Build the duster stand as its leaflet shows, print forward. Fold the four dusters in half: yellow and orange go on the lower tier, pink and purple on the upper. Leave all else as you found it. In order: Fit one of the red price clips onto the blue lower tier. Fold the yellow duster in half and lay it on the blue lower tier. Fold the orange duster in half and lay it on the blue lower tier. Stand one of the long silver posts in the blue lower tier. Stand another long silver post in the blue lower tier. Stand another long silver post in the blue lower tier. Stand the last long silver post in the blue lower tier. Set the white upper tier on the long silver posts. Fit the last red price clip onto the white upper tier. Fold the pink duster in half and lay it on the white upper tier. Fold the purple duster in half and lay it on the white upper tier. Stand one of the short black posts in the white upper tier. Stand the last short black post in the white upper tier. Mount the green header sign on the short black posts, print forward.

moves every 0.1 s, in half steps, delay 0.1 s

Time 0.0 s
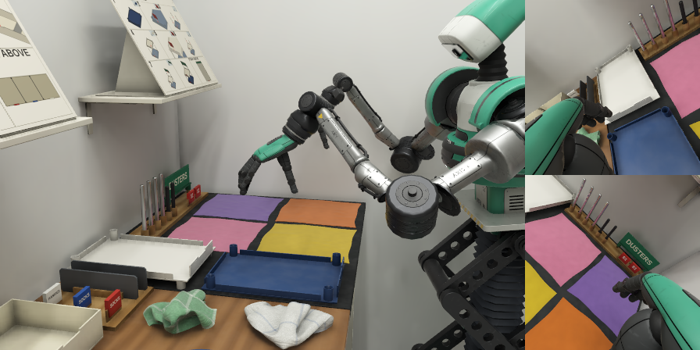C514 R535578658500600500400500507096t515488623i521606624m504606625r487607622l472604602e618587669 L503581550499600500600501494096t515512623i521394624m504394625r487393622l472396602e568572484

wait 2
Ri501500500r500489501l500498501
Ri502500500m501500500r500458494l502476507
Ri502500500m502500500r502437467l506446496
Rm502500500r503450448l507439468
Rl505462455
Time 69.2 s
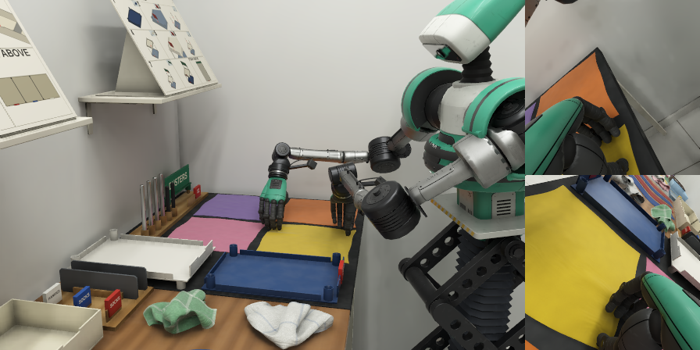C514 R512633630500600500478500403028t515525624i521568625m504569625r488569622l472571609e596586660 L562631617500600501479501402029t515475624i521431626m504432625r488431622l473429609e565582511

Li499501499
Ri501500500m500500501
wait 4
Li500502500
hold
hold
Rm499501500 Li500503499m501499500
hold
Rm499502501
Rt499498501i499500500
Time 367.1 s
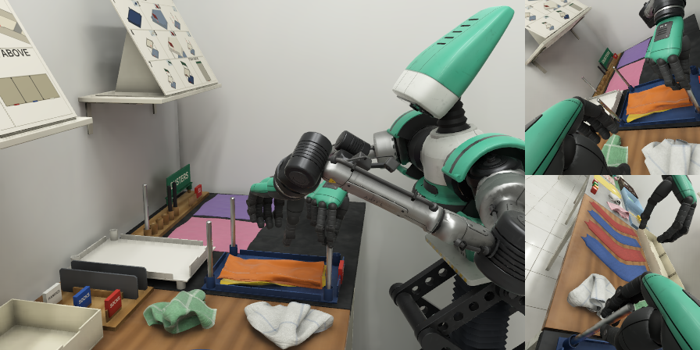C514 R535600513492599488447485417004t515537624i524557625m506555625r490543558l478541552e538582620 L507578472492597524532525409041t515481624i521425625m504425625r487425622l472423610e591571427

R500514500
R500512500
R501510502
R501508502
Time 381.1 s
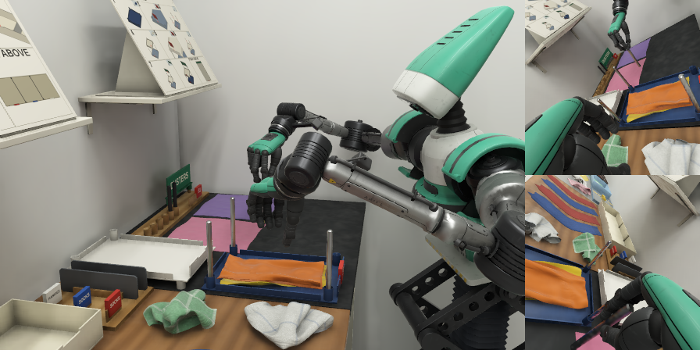C514 R501588589487598484440480423003t515536624i524554626m506555625r490542557l478542552e576573672 L507578472492597524532525409041t515481624i521425625m504425625r487425622l472423610e591571427

R500498500500498500500
hold
hold
hold
B500504496
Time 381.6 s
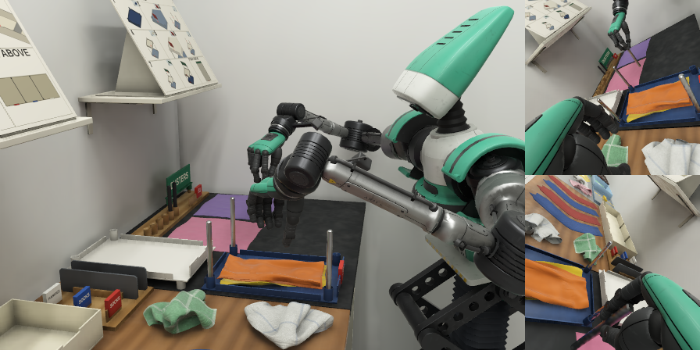C514 R501588589488598484440480422003t515536624i524554626m506555625r490542557l478542552e576573672 L507578472492597524532525409041t515481624i521425625m504425625r487425622l472423610e591571427

B500514483
B501528465
B501541450
B502550441
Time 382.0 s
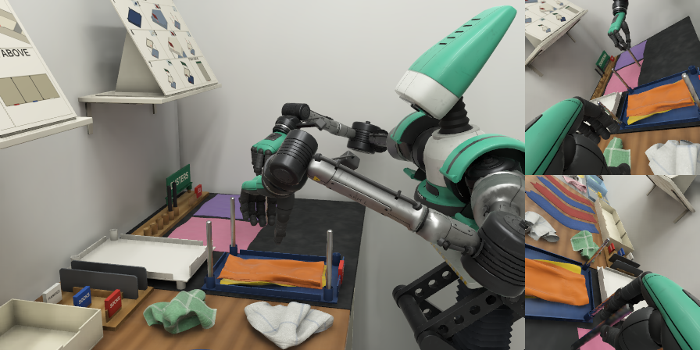C514 R503588591487598485435480427003t515536624i524554626m506555625r490542557l478542552e582573669 L502578474494597524526525407041t515481624i521425625m504425625r487425622l472423610e585571424

B502552438
B502548442
B501538453
B501525469
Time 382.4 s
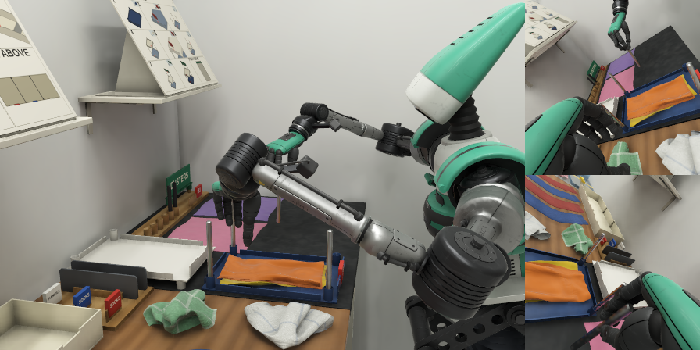C514 R511588589484598488424480438003t515536624i524554626m506555625r490542557l478542552e602573655 L490578474498597525510526404041t515481624i521425625m504425625r487425622l472423610e564571412

B501510486
hold
hold
hold
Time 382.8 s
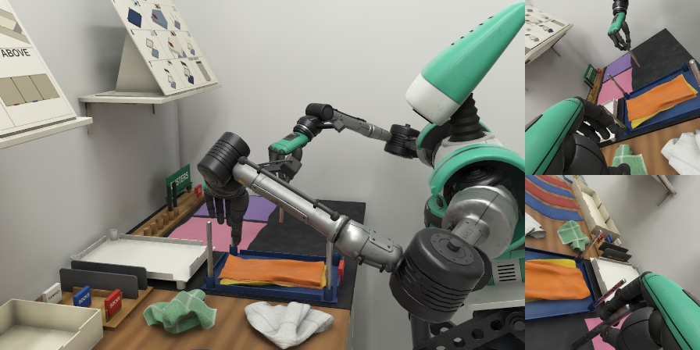C514 R513588591484598488421480441003t515536624i524554626m506555625r490542557l478542552e608573650 L487578476499597525506525403041t515481624i521425625m504425625r487425622l472423610e556571410

Rt500507498i499495498m500498499
hold
hold
hold
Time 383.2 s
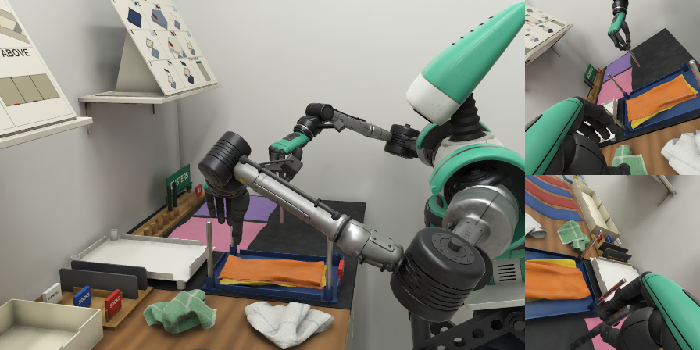C514 R513588590484598488422480441003t514536624i524553625m506556625r490542557l478542552e608573650 L487578475499597525506525403041t515481624i521425625m504425625r487425622l472423610e556571410

hold
R507498496500496500500
R513498489500492500500
R521500485500488500500
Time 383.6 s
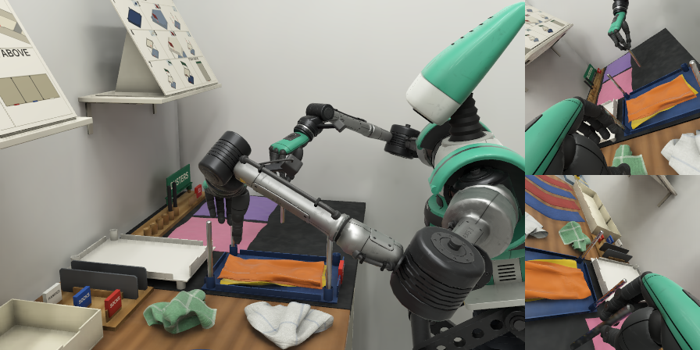C514 R513588590484598488423480440003t514536624i524553625m506556625r490542557l478542552e608573650 L487578476499597525506525403041t515481624i521425625m504425625r487425622l472423610e556571410

R527500482500484500500
R535500476500478500500
R542500468500474500500
R548500459498470499500
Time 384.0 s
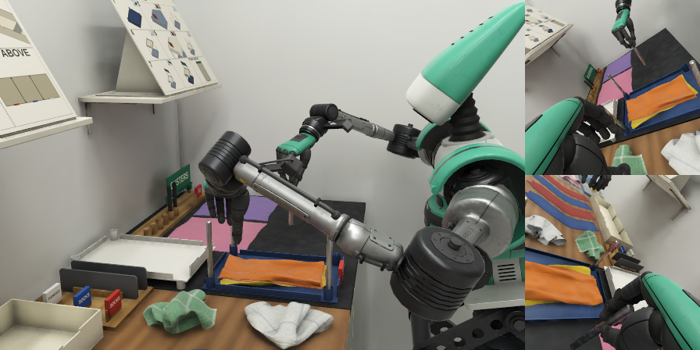C514 R520588585485598486431480430003t514536624i524553625m506556625r490542557l478542552e610573651 L487578476499597525506525403041t515481624i521425625m504425625r487425622l472423610e556571410

R554500452498466499500
R555502450500464500500
R555502448500464500500
R556504445499464498500
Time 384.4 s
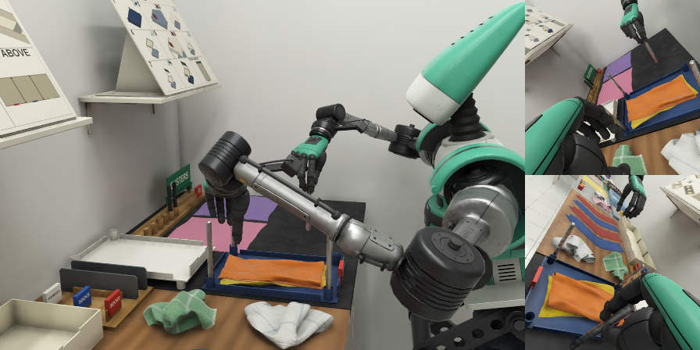C514 R531589576489598483450479416003t514536624i524553625m506556625r490542557l478542552e611573651 L487578476499597525506525403041t515481624i521425625m504425625r487425622l472423610e556571410

R555504442499464498500
R551508441500468500500
R545510446500472500500e477508494
R534514459500476500500t502508498m500497499e481506495
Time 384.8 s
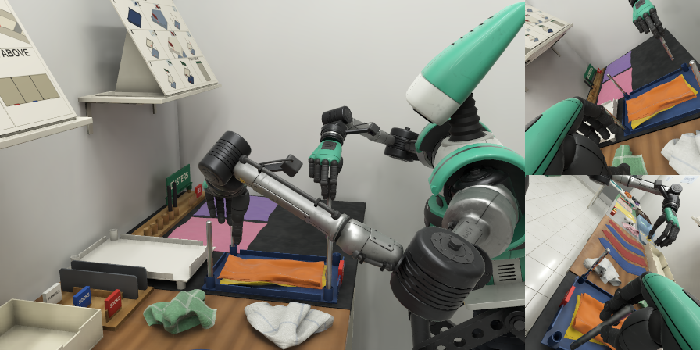C514 R542590564493598480471479407003t514536624i524553625m506556625r490542557l478542552e608576650 L487578476499597525506525403041t515481624i521425625m504425625r487425622l472423610e556571410

R521514475500480500500
R509518488
R503522497499496498500
hold
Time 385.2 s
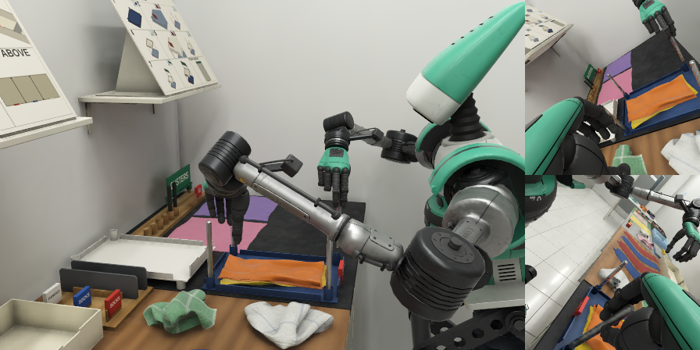C514 R546593559496598480482479404003t515536624i524553625m506556625r490542557l478542552e605577649 L487578476499597525506525403041t515481624i521425625m504425625r487425622l472423610e556571410

hold
hold
R500500500
hold
R500502500
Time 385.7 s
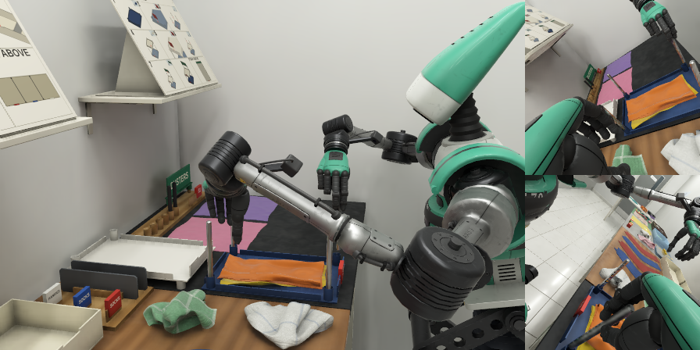C514 R546595559496598479482479404003t515536624i524553625m506556625r490542557l478542552e605578649 L487578476499597525506525403041t515481624i521425625m504425625r487425622l472423610e556571410

R500504500501500502500
R498506499
R498508499504500501500
R498512499
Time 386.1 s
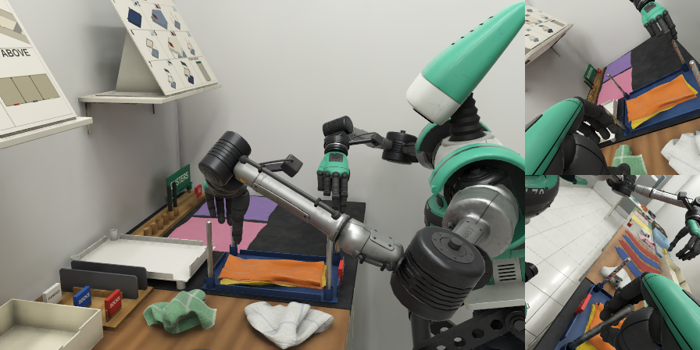C514 R545596559495598480482480404003t515536624i524553625m506556625r490542557l478542552e605578649 L487578476499597525506525403041t515481624i521425625m504425625r487425622l472423610e556571410

R500514500501500502500
R501516498501500502500
R501516498
R500516500
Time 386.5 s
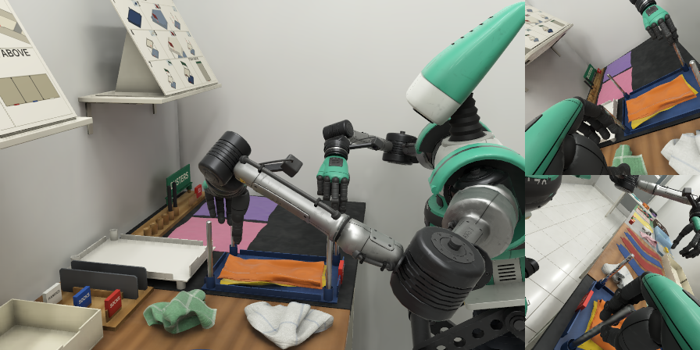C514 R545599559494598482482481403003t515536624i524553625m506556625r490542557l478542552e605579649 L487578476499597525506525403041t515481624i521425625m504425625r487425622l472423610e556571410

R499516502
R502514501
R502510501
R500508500
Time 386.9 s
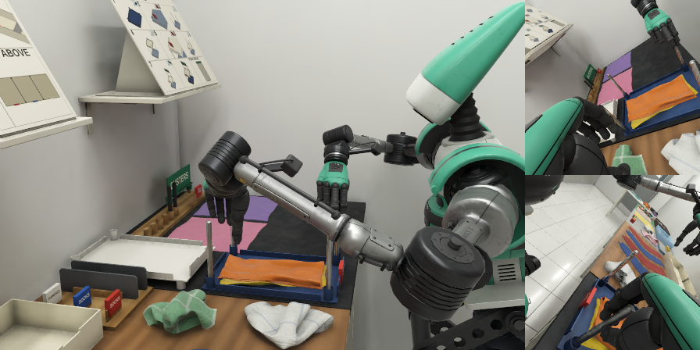C514 R545602559495598482482481403003t515536624i524553625m506556625r490542557l478542552e606579649 L487578476499597525506525403041t515481624i521425625m504425625r487425622l472423610e556571410

R500506500
hold
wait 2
R500502500
R500504500
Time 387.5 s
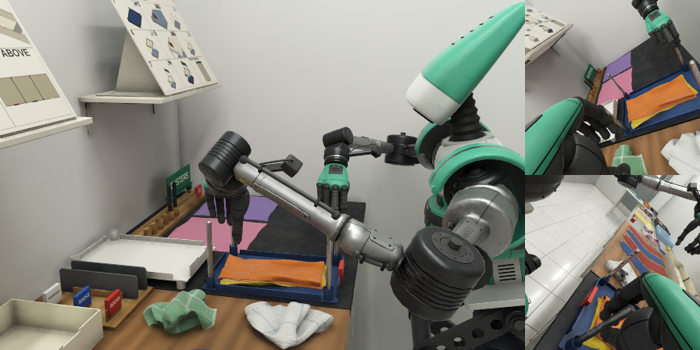C514 R545604559494598482482481403003t515536624i524553625m506556625r490542557l478542552e607580649 L487578476499597525506525403041t515481624i521425625m504425625r487425622l472423610e556571410

R500508500
R500510500
R502510501
R502508501
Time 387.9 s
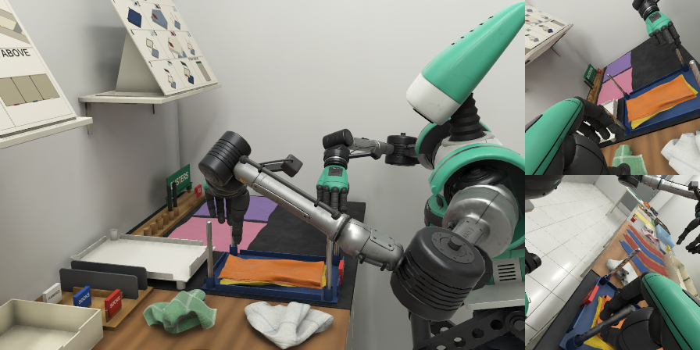C514 R545605559494598482482481403003t515537624i524553625m506556625r490542557l478542552e607580649 L487578476499597525506525403041t515481624i521425625m504425625r487425622l472423610e556571410

hold
hold
Rt501503499i499498499m500498499
Rt500499500i500500501m500499500
Ri500501500m500501500
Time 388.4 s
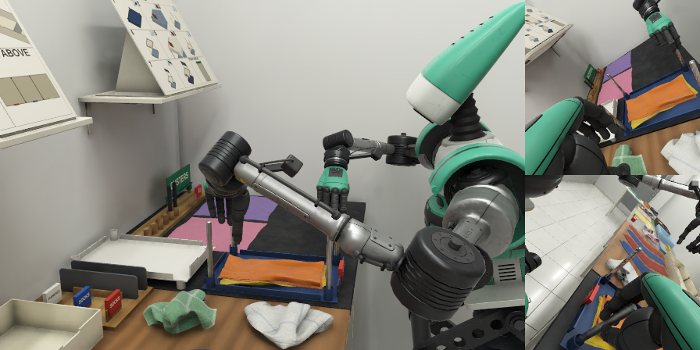C514 R545605559494598482482481403003t515537624i524554625m506556625r490542557l478542552e607580649 L487578476499597525506525403041t515481624i521425625m504425625r487425622l472423610e556571410

Rt500499500i500501500m500502500
Rt500498500i500502499m500503500
Rt500498500i500503500m500503500
Rt500498500
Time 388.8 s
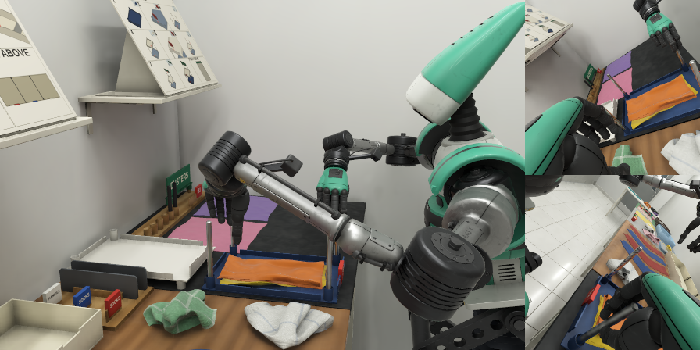C514 R545606559494598482482481403008t515534624i525556625m506559626r490542557l478542552e607580649 L487578476499597525506525403041t515481624i521425625m504425625r487425622l472423610e556571410

Ri500504500r500500502l500499501
Rt500496500i500507500m500504500r500499504l500500503
Ri499506500l500498505
Rl500499503
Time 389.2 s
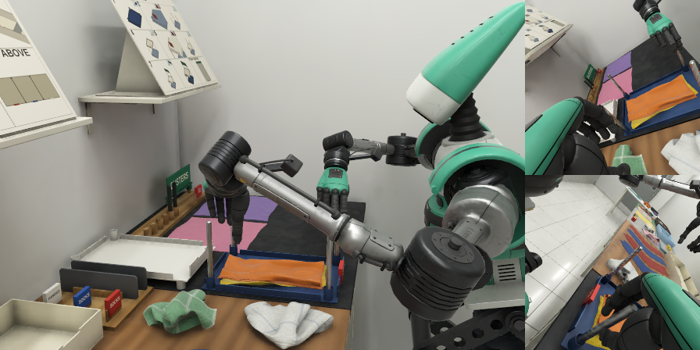C514 R545606559494598482482481403016t514531624i524562625m506562626r490542560l478541554e607580649 L487578476499597525506525403041t515481624i521425625m504425625r487425622l472423610e556571410

Rr500500502
R500498500t501496500i500504500m500505500l501500502
Rr500500502
Rr500500502
